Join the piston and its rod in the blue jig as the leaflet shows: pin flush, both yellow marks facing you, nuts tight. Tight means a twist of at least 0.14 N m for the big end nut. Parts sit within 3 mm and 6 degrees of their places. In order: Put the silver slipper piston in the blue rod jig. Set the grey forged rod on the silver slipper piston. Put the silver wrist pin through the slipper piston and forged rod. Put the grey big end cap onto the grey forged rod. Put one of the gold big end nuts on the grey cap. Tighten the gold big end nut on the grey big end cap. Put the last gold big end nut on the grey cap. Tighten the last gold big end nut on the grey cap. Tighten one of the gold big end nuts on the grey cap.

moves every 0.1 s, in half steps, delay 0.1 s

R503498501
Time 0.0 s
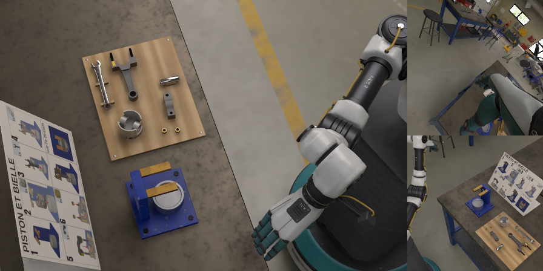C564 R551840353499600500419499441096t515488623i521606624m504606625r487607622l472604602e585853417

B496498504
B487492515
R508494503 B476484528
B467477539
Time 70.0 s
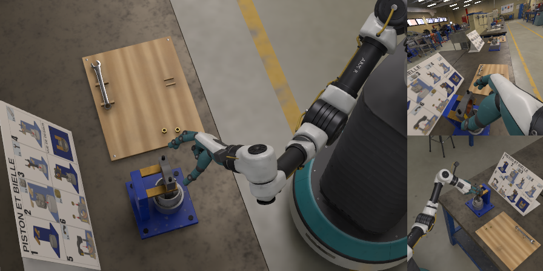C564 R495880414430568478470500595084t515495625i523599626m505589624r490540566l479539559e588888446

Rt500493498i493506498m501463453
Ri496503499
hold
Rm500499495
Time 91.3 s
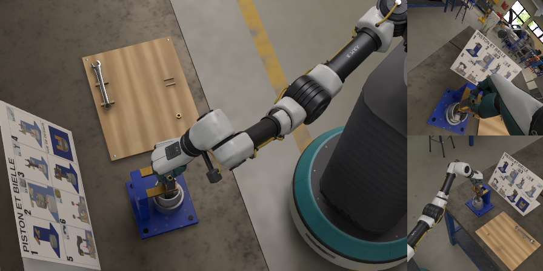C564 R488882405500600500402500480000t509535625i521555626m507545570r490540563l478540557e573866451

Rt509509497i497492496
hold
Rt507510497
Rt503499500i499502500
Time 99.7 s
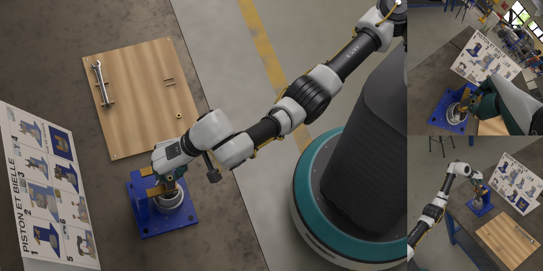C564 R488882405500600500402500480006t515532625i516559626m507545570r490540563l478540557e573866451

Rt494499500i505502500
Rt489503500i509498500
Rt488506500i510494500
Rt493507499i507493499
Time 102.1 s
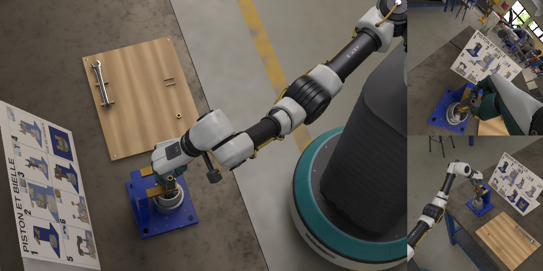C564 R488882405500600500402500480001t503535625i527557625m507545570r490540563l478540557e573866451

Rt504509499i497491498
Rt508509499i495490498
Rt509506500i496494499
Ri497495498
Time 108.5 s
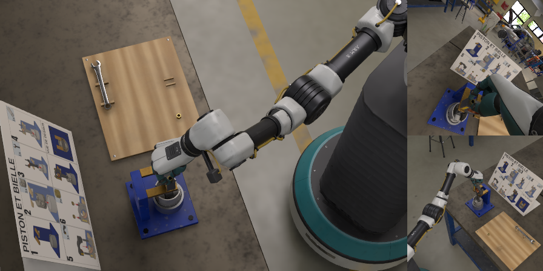C564 R488882405500600500402500480000t507537625i523553625m507545570r490540563l478540557e573866451

Rt509507498i497494497
Rt509507498i496494497
Rt509508497
Rt509509497i497492497
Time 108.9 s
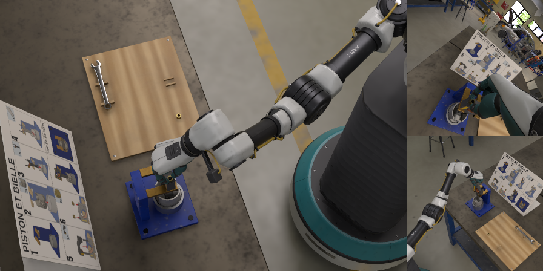C564 R488882405500600500402500480001t511534625i518556625m507545570r490540563l478540557e573866451

hold
Rt505510497
Rt503505498i500496498
Rt502498499i499502499
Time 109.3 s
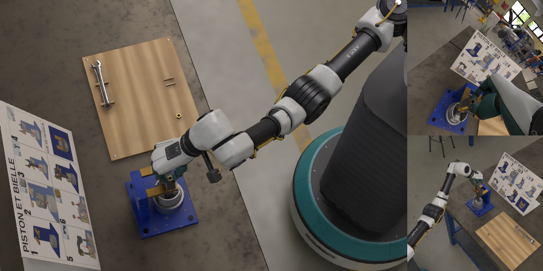C564 R488882405500600500402500480003t514533625i516557625m507545570r490540563l478540557e573866451

Rt502496500i499505500
hold
hold
Rt499499500i500501500
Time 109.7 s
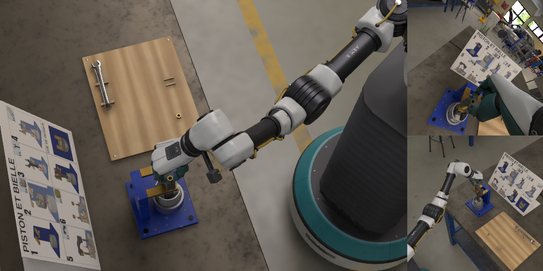C564 R488882405500600500402500480009t515530625i516562625m507545571r490540563l478540557e573866451

Rt499499500i501501500
Rt500501500i500501500
Ri499502500m500500502r500500502l500500501
Rt500501500l500500502
Rt500503500i500498500m499498504r500500503l501499503
Rt500505500i501496500
Rt500505500i501495500
Rt500501500i500495500
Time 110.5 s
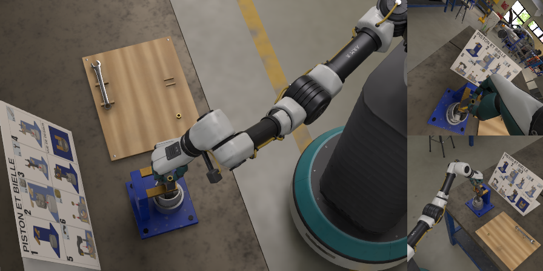C564 R488882405500600500402500480003t515533625i516559625m506543574r490540566l479539560e573866451

Ri500495500
Rt500504499i500498499
Rt501509498i501495498m500500498r500500498l500501498
Rt501512497i501493497m501500497r500500497l500500497
Rl501500497
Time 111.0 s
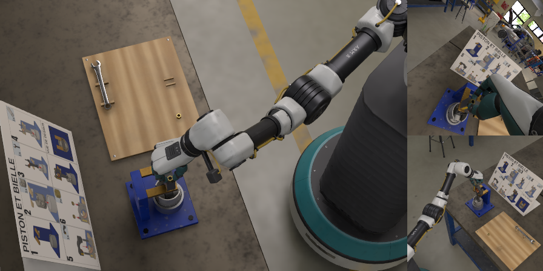C564 R488882405500600500402500480002t515534625i516558625m506543574r490540565l479539559e573866451

Rm500500497r500500497l501500497
Ri501492497m500500497r500500497
Rm500500497l500500498
Rm500500497r500500497l500500498
hold
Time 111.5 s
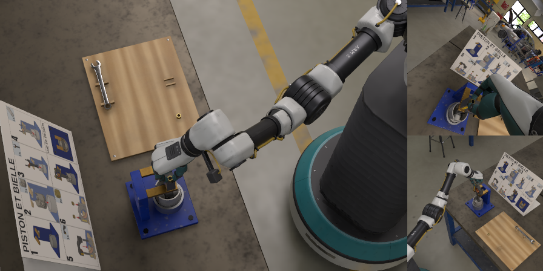C564 R488882405500600500402500480001t515534625i516558625m506544568r491540560l479539554e573866451

Rm500500497r500500497l500501498
hold
Rt500510497m500500497r500501498l500501498
hold
Rm500501497l500501499
Rr499501499l500501499
hold
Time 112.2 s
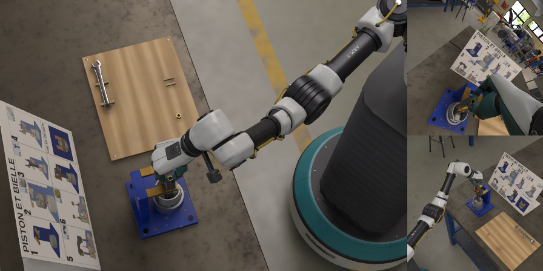C564 R488882405500600500402500480002t515534625i516558625m507545563r490542556l478541551e573866451

hold
Rr500502499
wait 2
Rt501507498i501494498m500500501r500499501l500500501
Rt500498500i500503500m500500502r500499502
Rt499495500i500505500m500500503r500499503l500499502
Rt496496500i504504500l501499502
Rt492500500i508500500m500500502r500499502l501499502
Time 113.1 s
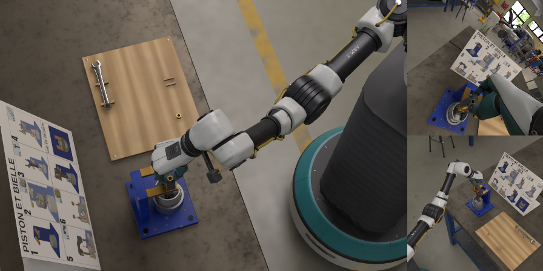C564 R488882405500600500402500480007t515531625i516561625m507545565r490542558l478541552e573866451

Rt489504500i510496500m500500502r500499502
Rt490506500i508494500l500500501
Rt497507500i503494500m500500502l500500501
Rt505509499i498492498r500500501l500500501
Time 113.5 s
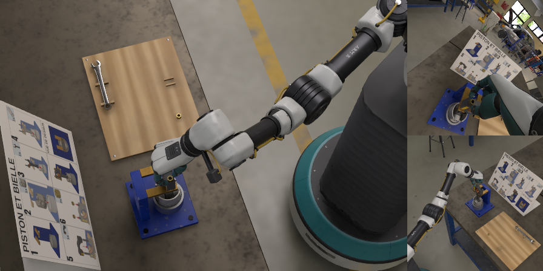C564 R488882405500600500402500480002t503534625i527557625m507545567r490541560l478540554e573866451

Rt509510499i495490497
Rt509506499i495493498r500500501
Rm500500501l501500501
Rt509505499i497495498
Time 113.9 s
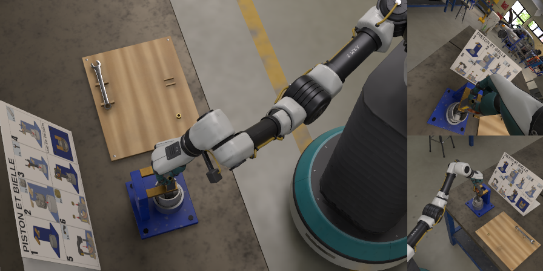C564 R488882405500600500402500480000t507538625i523554625m507545569r490541561l478540555e573866451

Ri497494497
Rt509507498i497494497
Rt509508497i496494497r500500501
Rt509509497
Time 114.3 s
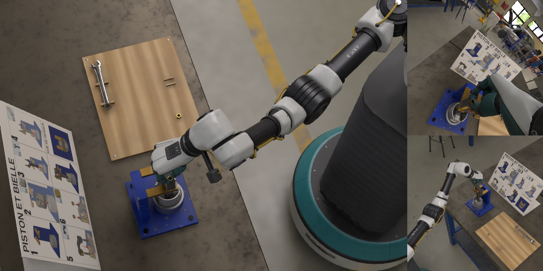C564 R488882405500600500402500480000t509536625i521555625m507545569r490541562l479540556e573866451

Rt509510497i497492497
hold
Rt504500500i498501500
Rt503497500i500504500
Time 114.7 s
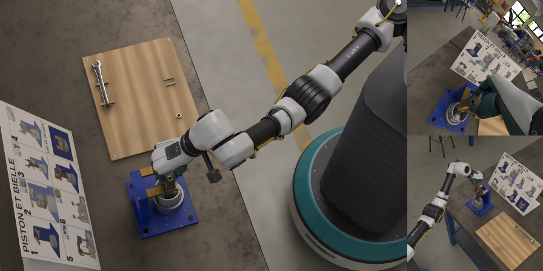C564 R488882405500600500402500480002t514534625i516557625m507545569r490541562l479540556e573866451

Rt502496500i499505500
Rt499497500i502504500
Rt493499500i506501500
Rt489503500i510497500
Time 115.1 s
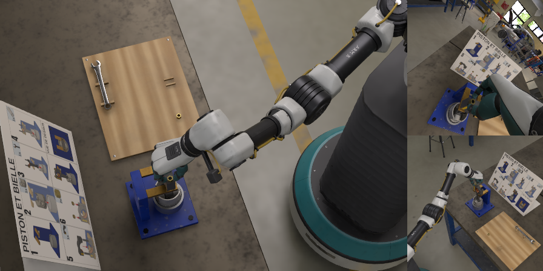C564 R488882404500600500402500480008t514530625i518562625m507545569r490541562l479540556e573866451

Rt488506500i510494500
Rt494507499i506494499
Rt502509499i500492499
Rt507510498i495491497
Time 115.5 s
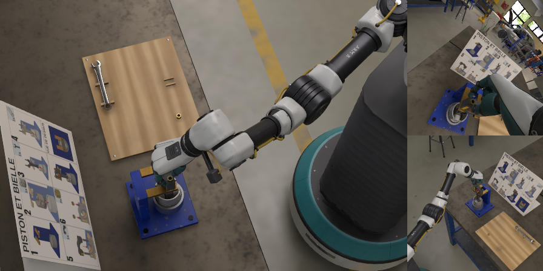C564 R488882405500600500402500480000t503536625i528556625m507545569r490541562l479540556e573866451

Rt508509498i494490497
Rt508505499i496495498
Rt509505499
Ri497495498
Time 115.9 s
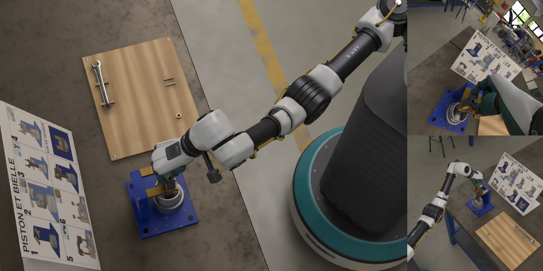C564 R488882404500600500402500480000t506537625i523554625m507545569r490541562l479540556e573866451

Rt509507498
Rt509507498i496494497
Rt510508498
Rt509509497i497492497
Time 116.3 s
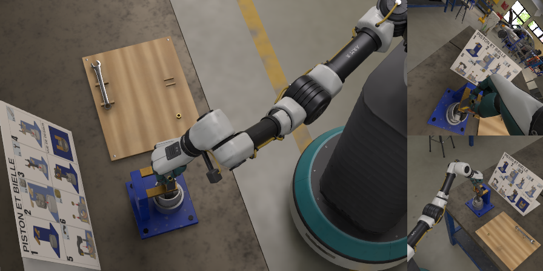C564 R488882405500600500402500480000t509535625i520556625m507545569r490541562l479540556e573866451

Rt508510497
Rt507511497
Rt503499500i499502500
Rt502496500i499505500
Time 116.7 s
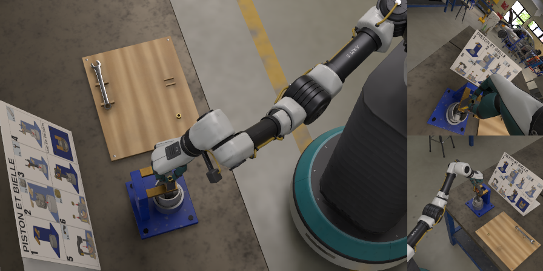C564 R488882405500600500402500480003t514534625i516557626m507545570r490541562l479540556e573866451

hold
Rt496498499i504503499
Rt491501500i509499500
Rt488505500i511496500
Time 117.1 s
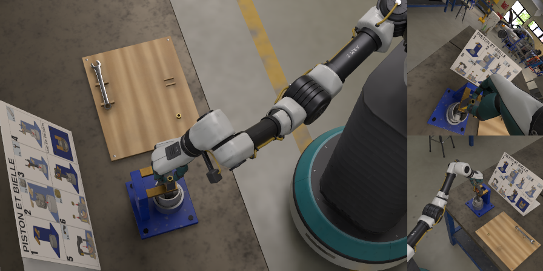C564 R488882405500600500402500480008t512530625i520561625m507545569r490541562l479540556e573866451

Rt491506500i508494500
Rt498508499i502493499
Rt505509499i497491498
Rt508510499i494490497
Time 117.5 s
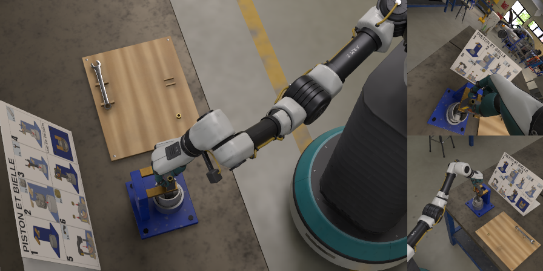C564 R488882405500600500402500480000t504537625i527555625m507545569r490541562l479540556e573866451

Rt509506499i496494498
Ri497495498
Rt509505499i497495498
Rt509506498
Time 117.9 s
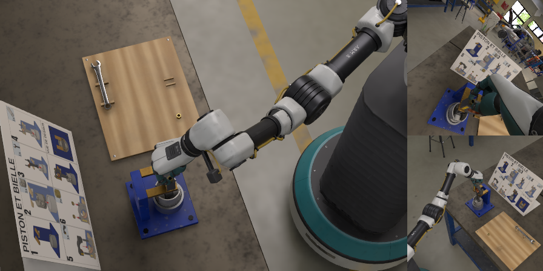C564 R488882405500600500402500480000t507537625i523553625m507545569r490541562l479540556e573866451

Rt509507498i496494497
Rt509508498
Rt509509498i496493497
Rt509510497
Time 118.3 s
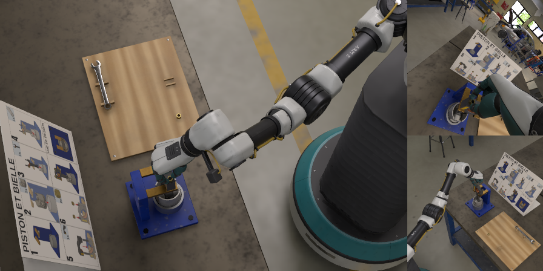C564 R488882405500600500402500480001t511535625i519556625m507545569r490541562l479540556e573866451

hold
Rt504500499i499501500
Rt502497500i499504500
Rt501496500i499505500
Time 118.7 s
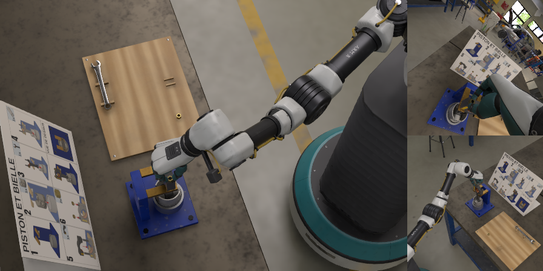C564 R488882405500600500402500480003t515533625i516558625m507545570r490541562l479540556e573866451

Rt497497500i502504500
Rt492500500i507501500
Rt489504500i511497500
Rt489506500i510494500
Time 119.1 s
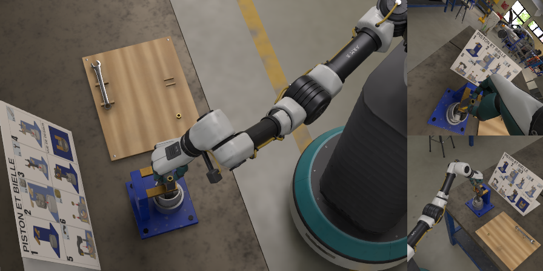C564 R488882405500600500402500480007t509531625i522561625m507545570r490541562l479540556e573866451

Rt495507499i504493499
Rt502509499i498492498
Rt508510498i495490497
Rt510506499i496493498
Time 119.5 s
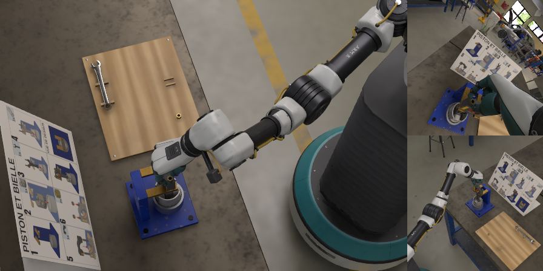C564 R488882405500600500402500480000t505539625i525553624m507545570r490541562l479540556e573866451

hold
Ri497495498
Rt509506499i497495498
Rt509507498i496494497
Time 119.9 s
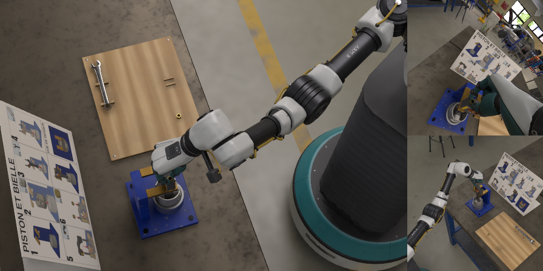C564 R488882405500600500402500480000t507537625i523554625m507545570r490541562l479540556e573866451

Rt509507498i496494497
Rt509508497i496493497
Rt509509497
hold
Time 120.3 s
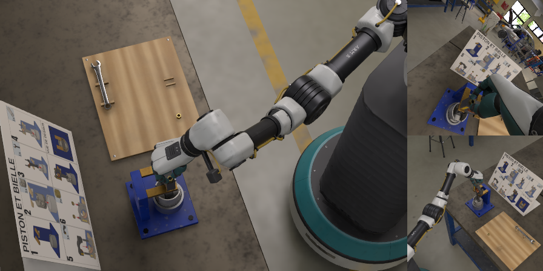C564 R488882405500600500402500480001t511534625i518556625m507545570r490541562l479540556e573866451

Rt505500500i499501500
Rt504498500i499503500
Rt503496500i499505500
Rt499497500i500504500
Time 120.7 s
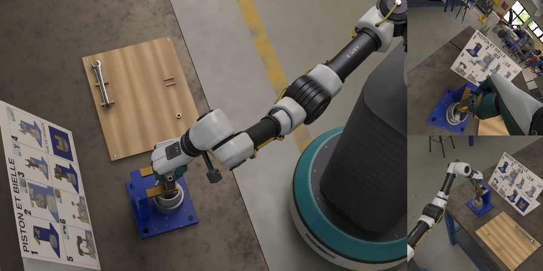C564 R488882405500600500402500480005t516532625i516559625m507545570r490541562l479540556e573866451

Rt494499500i505502500
Rt489502500i509498500
Rt488506500i510495500
Rt493507500i507494500
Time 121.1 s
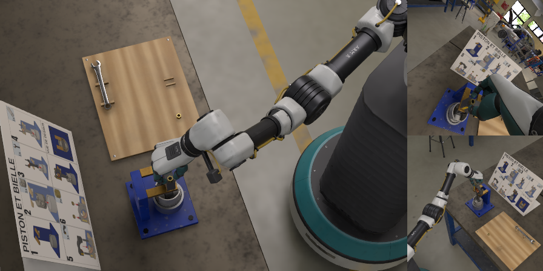C564 R488882404500600500402500480007t508531625i523561625m507545570r490541562l479540556e573866451

Rt500508499i501493499
Rt506509499i496491498
Rt509510499i495490497
Rt509506499i496494498
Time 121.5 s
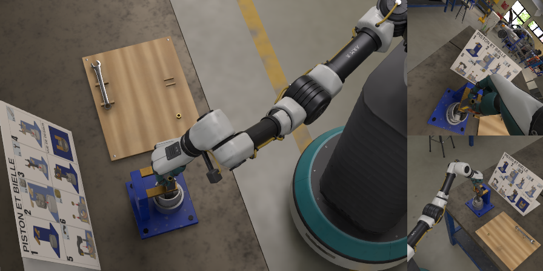C564 R488882405500600500402500480000t505538625i525553625m507545570r490541562l479540556e573866451

hold
Rt509505498i497495497
Rt509506498i497494497
Rt509507498i496494497
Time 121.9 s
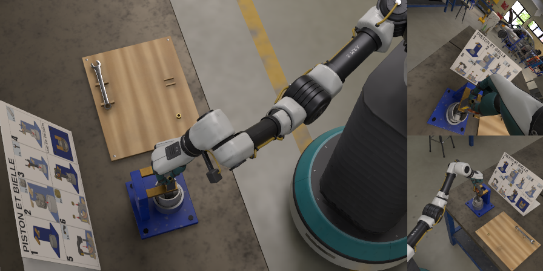C564 R488882405500600500402500480000t508536625i522555625m507545570r490541562l479540556e573866451

Rt509508497i496493497
Rt509509497
Rt508510497i498492497
hold
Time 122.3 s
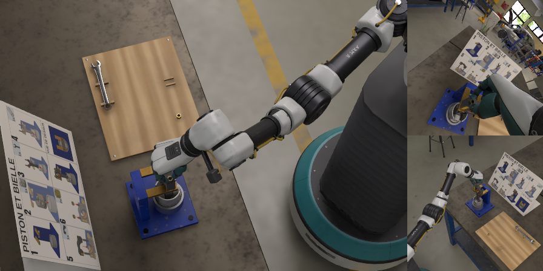C564 R488883405500600500402500480002t512534625i518556625m507545570r490541562l479540556e573866451

Rt503499500i498502500
Rt502496500i499505500
Ri499505500
Rt497498500i503503500
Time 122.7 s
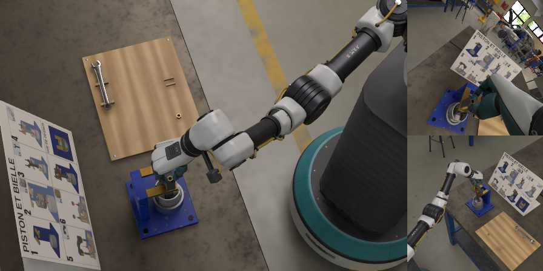C564 R488882404500600500402500480006t515532625i516560625m507545570r490541562l479540556e573866451

Rt492501500i508500500
Rt488504500i511496500
Rt490506500i510495500
Rt496507499i503493499
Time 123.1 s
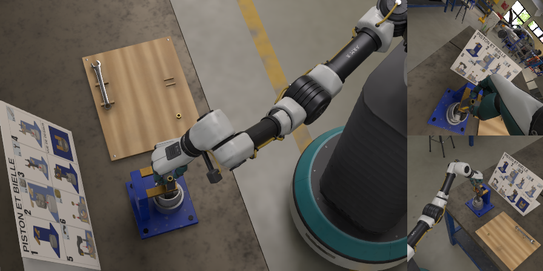C564 R488882404500600500402500480005t506532625i525560625m507545570r490541562l479540556e573866451

Rt504509499i497491498
Rt508510498i494490497
Rt510506499i496493498
Ri497495498
